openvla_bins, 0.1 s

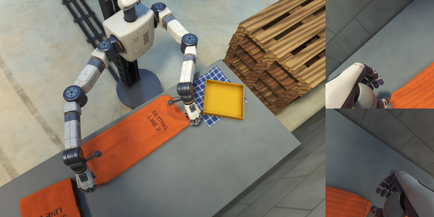R -356 380 1032, -2 40 91, 33 86 -38, 30, tips 15 24 124, 21 70 125, 4 70 125, -13 70 122, -28 72 109. L 157 64 1181, -1 40 91, -52 -78 34, 31, tips 15 -24 124, 21 -70 125, 4 -70 125, -13 -69 122, -28 -72 110. Base. Camera 2006, 2 -40 -91

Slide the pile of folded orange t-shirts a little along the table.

126 128 129 125 130 131 57 128 130 128 128 126 128 128 126 128 128 126 128 128 126 128 128 128 128 128 128 128 81 128 128 128 128 128 128 128 128 128 128 128 128 128 128 128 128 128 128
